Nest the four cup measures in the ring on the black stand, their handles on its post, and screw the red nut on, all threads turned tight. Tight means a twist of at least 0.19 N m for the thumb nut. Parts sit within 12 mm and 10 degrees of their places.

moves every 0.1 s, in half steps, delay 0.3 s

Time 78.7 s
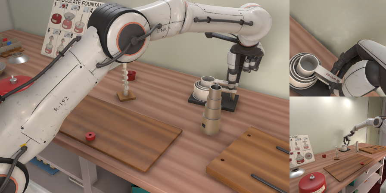C530 R578617475497600503537498593017t522546676i534584678m510583678r486561579l469559572e486543383

R498508499
R498506499
R498504499t500513496i499494498m499492497
Rt500504499i500498499m500497499
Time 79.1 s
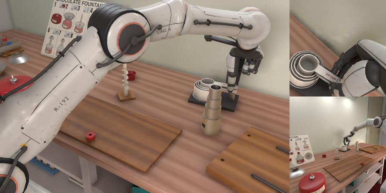C530 R577619475497600503537498593017t522546676i534584678m510583678r486561579l469559572e486544383

Rt500499500i500501500m500501500
Rt500499500i500502500m500502500
Rt500498500i500502500m500502500
Rt500498500i500503500m500502500
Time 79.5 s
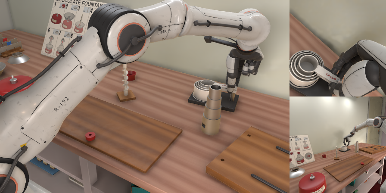C530 R577620475497600503537498593018t522545676i534584678m509583678r486561579l469559572e487544383

Rt500494500i500507500m500507500r500499502l500499502
Rt500494500i500508500m500509500l501496504
Rt500497500r500497508l500499506
Rr500498505l502497506
